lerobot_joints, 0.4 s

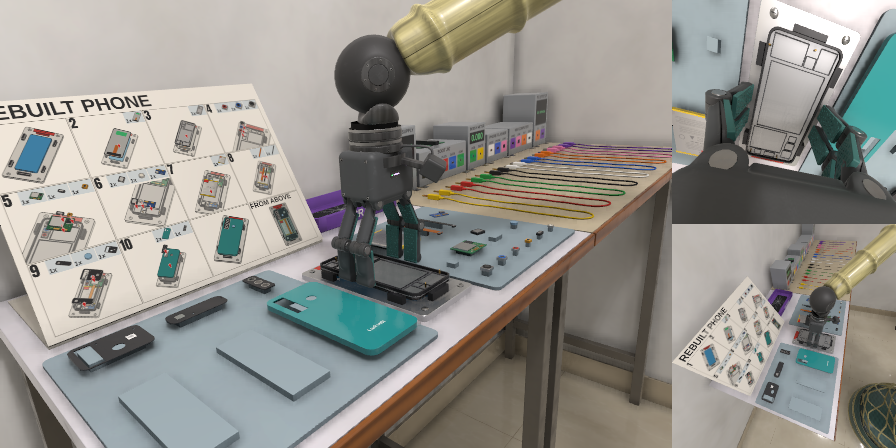R joints 139 26 40 103 -49 -64 49, 725 -123 912, 0 0 -100, 3 100 0, 82. Torso joints 443. Camera 370 319 1140, 67 -69 -29, -73 -68 -7
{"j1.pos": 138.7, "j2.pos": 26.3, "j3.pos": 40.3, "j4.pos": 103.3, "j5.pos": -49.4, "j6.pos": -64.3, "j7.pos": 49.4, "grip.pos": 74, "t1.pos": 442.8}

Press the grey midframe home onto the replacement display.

{"j1.pos": 138.9, "j2.pos": 26.3, "j3.pos": 40.4, "j4.pos": 103.3, "j5.pos": -49.3, "j6.pos": -64.5, "j7.pos": 49.4, "grip.pos": 71, "t1.pos": 442.8}
